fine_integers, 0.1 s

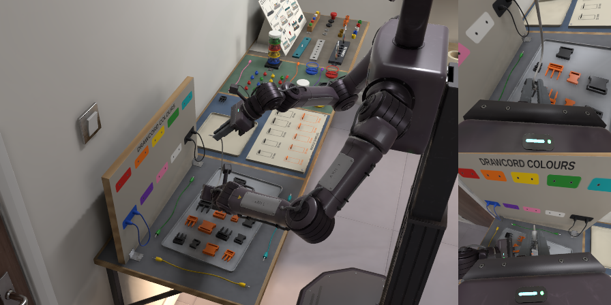R 552 84 280, 70 24 -68, 30 -95 -3, 10. L 548 140 77, 43 -65 -63, -90 -29 -32, 10. Base. Camera 83 1332 1276, 26 -74 -63, -95 -33 0
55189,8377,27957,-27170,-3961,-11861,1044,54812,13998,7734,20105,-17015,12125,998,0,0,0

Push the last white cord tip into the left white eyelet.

56837,7259,25508,-27649,-3199,-11307,19,56662,16352,8534,18064,-19209,14057,33,-3,-7,2
